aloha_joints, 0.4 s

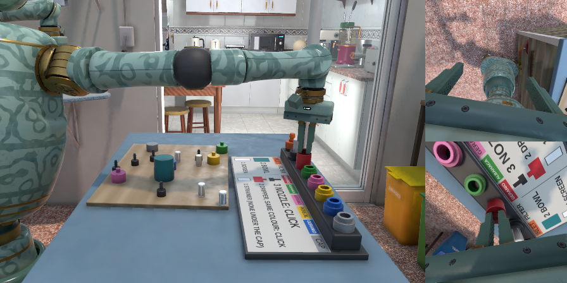R joints 65 97 -57 47 -119 110 102, 256 -787 100, 1 1 -100, 10 99 1, 9. L joints 128 35 -95 108 153 -115 111, 440 130 231, 0 0 -100, 0 -100 0, 110. Torso joints 264. Base. Camera -651 -842 384, 91 30 -30, 32 -95 1
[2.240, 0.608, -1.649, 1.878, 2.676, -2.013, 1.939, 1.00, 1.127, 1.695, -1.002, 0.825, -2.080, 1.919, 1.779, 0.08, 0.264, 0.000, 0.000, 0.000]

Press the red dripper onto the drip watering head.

[2.240, 0.608, -1.650, 1.878, 2.676, -2.013, 1.939, 1.00, 1.127, 1.695, -1.002, 0.827, -2.080, 1.918, 1.781, 0.20, 0.264, 0.000, 0.000, 0.000]
